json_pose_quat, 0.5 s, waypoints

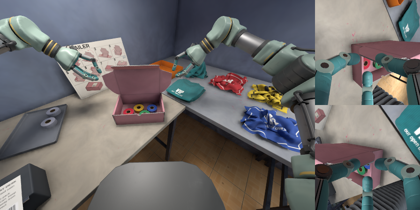R 628 -116 1053, 14 63 -76, -42 -66 -62, 28, tips 0 -22 147, 19 11 147, -19 11 147. L 599 291 1055, 25 -60 -76, 52 -58 62, 29, tips 0 23 147, 19 -11 147, -20 -11 147. Base. Camera 111 -1 1292, 74 -2 -67, -2 -100 0
{"right": {"position": [0.628, -0.116, 1.053], "rotation": [0.345, -0.911, 0.226, 0.007], "gripper": 0.028, "thumb": [0.000, -0.022, 0.147], "index": [0.019, 0.011, 0.147], "middle": [-0.019, 0.011, 0.147]}, "left": {"position": [0.599, 0.291, 1.055], "rotation": [0.344, 0.888, 0.303, 0.023], "gripper": 0.029, "thumb": [0.000, 0.023, 0.147], "index": [0.019, -0.011, 0.147], "middle": [-0.020, -0.011, 0.147]}, "base": [0.000, 0.000, 0.000]}

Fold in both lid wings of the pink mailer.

{"right": {"position": [0.624, -0.079, 1.032], "rotation": [0.346, -0.901, 0.263, 0.004], "thumb": [0.000, -0.021, 0.147], "index": [0.019, 0.012, 0.147], "middle": [-0.019, 0.011, 0.146]}, "left": {"position": [0.605, 0.251, 1.032], "rotation": [0.345, 0.886, 0.310, 0.015]}}
